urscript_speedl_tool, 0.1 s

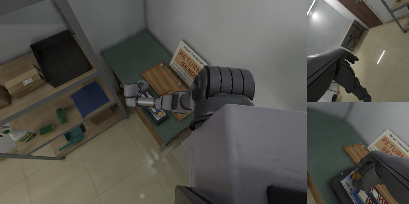R -87 894 498, 2 100 5, 52 -5 85, 21, tips 15 30 124, 22 65 125, 5 66 125, -11 40 65, -27 37 59. L -149 819 -324, -3 94 -34, 96 12 25, 96, tips 15 12 123, 26 -105 124, 5 -106 125, -16 -106 122, -40 -102 103. Base. Head -83 66. Camera 1751, 0 91 41, 100 0 0

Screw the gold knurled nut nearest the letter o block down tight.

speedl(in_tool([-0.001, -0.003, 0.001, 0.00, 0.00, 0.36]), a=5) # right
rq_move(241) # right
set_thumb([0.008, 0.029, -0.013]) # right
set_index([0.000, 0.000, 0.000]) # right
set_middle([0.000, -0.010, -0.005]) # right
set_ring([0.000, 0.000, -0.013]) # right
set_little([0.000, 0.000, -0.013]) # right
speedl(in_tool([0.000, 0.000, 0.000, 0.00, 0.00, 0.00]), a=5) # left
rq_move(0) # left
set_thumb([0.000, 0.000, 0.000]) # left
set_index([0.000, 0.000, 0.000]) # left
set_middle([0.000, 0.000, 0.000]) # left
set_ring([0.000, 0.000, 0.000]) # left
set_little([0.000, 0.000, 0.000]) # left
set_base([0.000, 0.000, 0.00])
set_head([0.00, 0.00])
